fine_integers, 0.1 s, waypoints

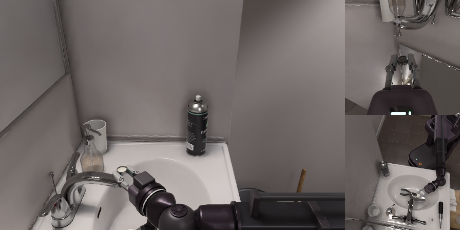R 730 503 1003, 100 -6 -2, 6 100 0, 22. Camera 272 774 1423, 65 -60 -46, -68 -73 0
72969,50275,100285,501,15876,-477,2184

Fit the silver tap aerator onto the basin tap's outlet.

72965,50285,99078,504,15770,-492,23
